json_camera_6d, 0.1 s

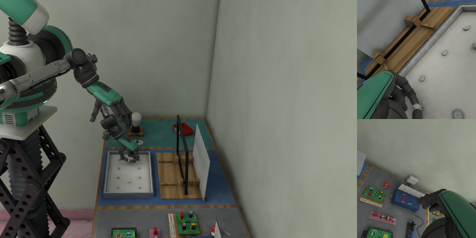R -215 7 1209, -7 90 43, 98 14 -12, 96, tips 15 -12 123, 21 106 124, 4 106 125, -13 107 122, -28 104 102. L -236 209 1842, -7 90 43, -98 -13 12, 1, tips 17 -34 106, 19 -57 108, 7 -44 66, -10 -41 59, -21 -41 53. Base. Camera 1015, 7 -90 -43
{"right": {"position": [-0.215, 0.007, 1.209], "rotation": [0.166, -0.415, 0.895, 0.984, 0.136, -0.119], "gripper": 0.096, "thumb": [0.015, -0.012, 0.123], "index": [0.021, 0.106, 0.124], "middle": [0.004, 0.106, 0.125], "ring": [-0.013, 0.107, 0.122], "little": [-0.028, 0.104, 0.102]}, "left": {"position": [-0.236, 0.209, 1.842], "rotation": [-0.165, 0.416, -0.894, -0.984, -0.133, 0.119], "gripper": 0.001, "thumb": [0.017, -0.034, 0.106], "index": [0.019, -0.057, 0.108], "middle": [0.007, -0.044, 0.066], "ring": [-0.010, -0.041, 0.059], "little": [-0.021, -0.041, 0.053]}, "base": [0.000, 0.000, 0.000]}

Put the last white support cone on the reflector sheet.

{"right": {"position": [-0.215, 0.007, 1.209], "rotation": [0.165, -0.415, 0.895, 0.984, 0.136, -0.119], "gripper": 0.096, "thumb": [0.015, -0.012, 0.123], "index": [0.021, 0.106, 0.124], "middle": [0.004, 0.106, 0.125], "ring": [-0.013, 0.107, 0.122], "little": [-0.028, 0.104, 0.102]}, "left": {"position": [-0.236, 0.213, 1.845], "rotation": [-0.165, 0.416, -0.894, -0.984, -0.133, 0.119], "gripper": 0.000, "thumb": [0.018, -0.036, 0.105], "index": [0.019, -0.054, 0.106], "middle": [0.007, -0.044, 0.066], "ring": [-0.010, -0.041, 0.059], "little": [-0.021, -0.041, 0.054]}, "base": [0.000, 0.000, 0.000]}
